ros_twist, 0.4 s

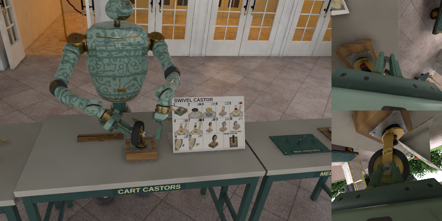R 590 -29 163, 36 76 -54, -85 50 14, 25. L 662 99 165, 30 -21 -93, 81 -47 37, 15. Base. Camera 1624 -204 902, -82 28 -50, 29 95 6

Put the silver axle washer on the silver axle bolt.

right_twist: {linear: {x: 0.000, y: 0.000, z: 0.000}, angular: {x: 0.00, y: 0.00, z: 0.00}}
right_gripper: {position: 0.000}
left_twist: {linear: {x: -0.045, y: -0.078, z: 0.000}, angular: {x: 0.00, y: 0.00, z: 0.00}}
left_gripper: {position: 0.000}
cmd_vel: {linear: {x: 0.000, y: 0.000}, angular: {z: 0.000}}
